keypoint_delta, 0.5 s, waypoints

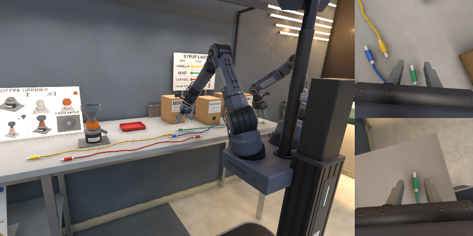R 658 347 1420, 45 88 14, 29 0 -96, 41. L 8 344 1195, -47 88 -1, -2 0 100, 41. Base. Camera 1293, 1 26 96, 100 -3 0

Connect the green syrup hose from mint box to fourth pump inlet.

R501537495497501503501501504 L536538521467485465497485469 B500500500
